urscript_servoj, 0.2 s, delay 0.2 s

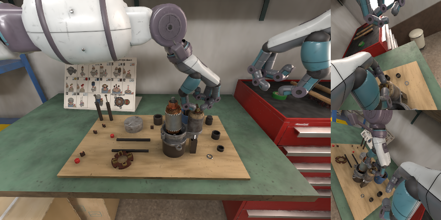R joints 4 110 58 127 106 -65 23, 570 -239 297, 0 0 -100, 84 54 0, 7, tips 24 39 134, 26 78 136, 9 54 93. L joints 144 31 -94 107 105 -59 3, 653 -89 198, -1 8 -100, -30 95 8, 4, tips 23 -41 133, 27 -74 135, 9 -55 83. Torso joints 323. Base. Camera 257 2 436, 86 2 -52, 2 -100 0
servoj([0.0762, 1.9221, 1.0182, 2.2110, 1.8556, -1.1383, 0.4091]) # right
rq_move(241) # right
set_thumb([0.024, 0.039, 0.134]) # right
set_index([0.026, 0.078, 0.136]) # right
set_middle([0.009, 0.054, 0.093]) # right
servoj([2.5067, 0.5443, -1.6375, 1.8666, 1.8336, -1.0240, 0.0569]) # left
rq_move(247) # left
set_thumb([0.023, -0.041, 0.133]) # left
set_index([0.027, -0.074, 0.135]) # left
set_middle([0.009, -0.055, 0.083]) # left
set_torso([0.323])
set_base([0.000, 0.000, 0.0000])

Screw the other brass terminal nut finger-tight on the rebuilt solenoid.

servoj([0.0740, 1.9247, 1.0169, 2.2104, 1.8539, -1.1366, 0.4098]) # right
servoj([2.6095, 0.5434, -1.7330, 1.9606, 1.6159, -0.9937, 0.5509]) # left
rq_move(248) # left
set_index([0.027, -0.075, 0.135]) # left
set_middle([0.009, -0.055, 0.085]) # left
set_base([0.000, 0.000, 0.0003])
